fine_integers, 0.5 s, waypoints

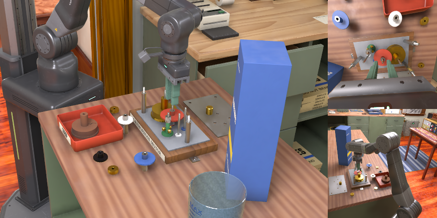R 621 -47 124, 0 0 -100, -89 45 0, 25. Base. Camera 1363 -1047 850, -52 68 -52, 78 63 3
62086,-4697,12447,-16458,26722,3,2504,0,0,0

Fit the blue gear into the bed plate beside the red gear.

67233,-21460,11763,-16462,26750,21,2504,1,1,0
